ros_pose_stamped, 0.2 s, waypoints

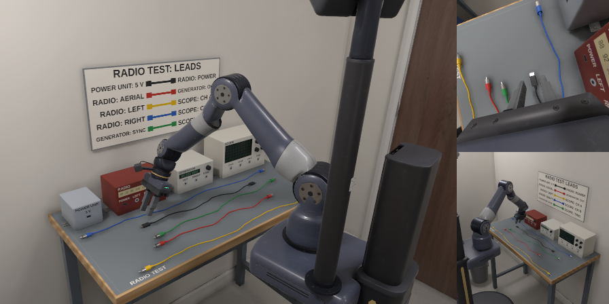R 592 190 63, 6 44 -90, 99 -13 1, 32. Base. Camera -333 875 744, 59 -72 -37, -76 -65 4
pose: {position: {x: 0.5917, y: 0.1896, z: 0.0630}, orientation: {x: -0.731, y: -0.644, z: -0.173, w: 0.148}}
gripper: {position: 0.0315}
base: {forward: 0.0000, left: 0.0000, turn_left: 0.000}

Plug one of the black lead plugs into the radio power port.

pose: {position: {x: 0.5891, y: 0.1924, z: 0.0245}, orientation: {x: -0.731, y: -0.644, z: -0.173, w: 0.149}}
base: {forward: 0.0004, left: -0.0004, turn_left: 0.000}
